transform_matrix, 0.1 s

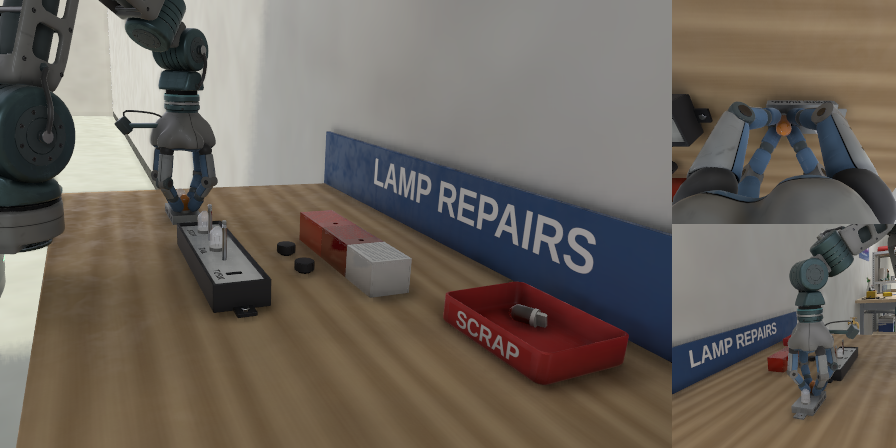R 450 204 887, 0 0 -100, 67 74 0, 17, tips 0 -19 157, 18 0 158, 0 17 158, -18 0 158. Base. Camera 340 -815 1130, 36 90 -27, 93 -36 5
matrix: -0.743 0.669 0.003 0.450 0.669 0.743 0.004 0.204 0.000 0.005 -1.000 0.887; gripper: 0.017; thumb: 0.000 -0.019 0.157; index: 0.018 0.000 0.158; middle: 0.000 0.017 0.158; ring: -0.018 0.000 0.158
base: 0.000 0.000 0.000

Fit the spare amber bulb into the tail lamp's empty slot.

matrix: -0.743 0.669 0.002 0.450 0.669 0.743 0.003 0.203 0.000 0.004 -1.000 0.887; gripper: 0.001; thumb: 0.000 -0.016 0.156; index: 0.014 0.000 0.156; middle: 0.000 0.013 0.156; ring: -0.012 0.000 0.156
